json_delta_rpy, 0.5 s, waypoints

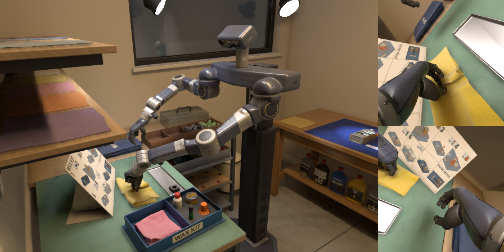R 467 -375 951, 0 0 -100, 99 -12 0, 26, tips 15 26 124, 24 68 125, 6 67 125, -10 40 66, -21 39 59. L 591 -135 818, 14 -1 -99, 2 100 0, 16, tips 15 -34 124, 23 -76 125, 7 -56 126, -10 -42 58, -21 -40 53. Base. Camera 955 988 1576, -49 -80 -35, -85 53 -3

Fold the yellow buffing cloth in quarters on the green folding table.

{"right": {"position": {"x": 0.2, "y": 0.3, "z": -0.7}, "rotation": {"roll": 0.3, "pitch": -0.7, "yaw": 0.3}, "grip": 0.28, "thumb": {"thumb_x": -0.1, "thumb_y": -0.8, "thumb_z": 0.0}, "index": {"index_x": -0.2, "index_y": 0.1, "index_z": 0.2}, "middle": {"middle_x": -0.1, "middle_y": 0.4, "middle_z": -0.2}, "ring": {"ring_x": 0.0, "ring_y": 0.3, "ring_z": 0.2}, "little": {"little_x": 0.2, "little_y": 0.0, "little_z": 0.1}}, "left": {"position": {"x": -0.2, "y": 0.4, "z": -1.8}, "rotation": {"roll": 0.2, "pitch": -0.1, "yaw": 0.1}, "grip": 0.78, "thumb": {"thumb_x": -0.1, "thumb_y": 34.9, "thumb_z": -1.4}, "index": {"index_x": 0.8, "index_y": -12.6, "index_z": 0.4}, "middle": {"middle_x": -0.7, "middle_y": -34.4, "middle_z": -1.8}, "ring": {"ring_x": 0.0, "ring_y": 0.8, "ring_z": 5.7}, "little": {"little_x": 0.0, "little_y": 0.5, "little_z": 5.5}}, "base": {"forward": 0.2, "left": 0.3, "turn_left": 0.0}}
